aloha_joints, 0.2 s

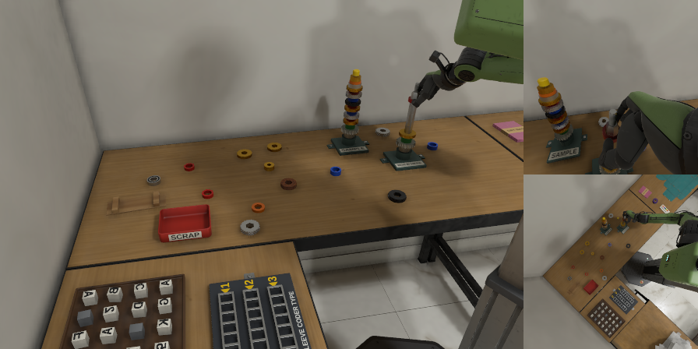R joints -23 37 111 -48 94, 419 -353 198, 43 29 -86, 56 -83 0, 17, tips 17 24 107, 17 67 108, 6 45 64, -10 43 57. Torso joints 891. Base. Camera -197 674 704, 66 -50 -56, -61 -79 -2
[-0.402, 0.639, 1.934, -0.836, 1.638, 0.18, 0.017, 0.024, 0.107, 0.017, 0.067, 0.108, 0.006, 0.045, 0.064, -0.010, 0.043, 0.057, 0.891, 0.000, 0.000, 0.000]

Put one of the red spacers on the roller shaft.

[-0.379, 0.573, 1.801, -0.704, 1.548, 0.02, 0.017, 0.026, 0.106, 0.018, 0.061, 0.105, 0.006, 0.045, 0.063, -0.010, 0.043, 0.057, 0.891, 0.000, 0.000, 0.000]
